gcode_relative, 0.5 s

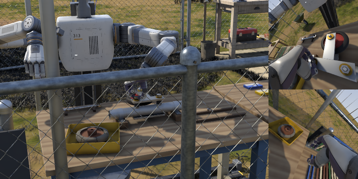R 609 -205 223, 0 0 -100, 100 0 0, 45, tips 15 17 124, 24 76 126, 6 77 125, -10 40 66, -21 39 59. L 589 173 101, 0 -1 -100, 70 72 -1, 4, tips 18 -33 106, 18 -60 108, 7 -45 62, -10 -43 56, -22 -41 51. Base. Camera 2090 -86 651, -94 16 -31, 17 98 -2

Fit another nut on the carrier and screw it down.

T1 G91 G1 X0.0 Y0.0 Z0.0 A0.0 B0.0 C0.0 S44.5
T2 G91 G1 X-1.9 Y-0.6 Z-0.3 A0.2 B-0.2 C-48.4 S0.0
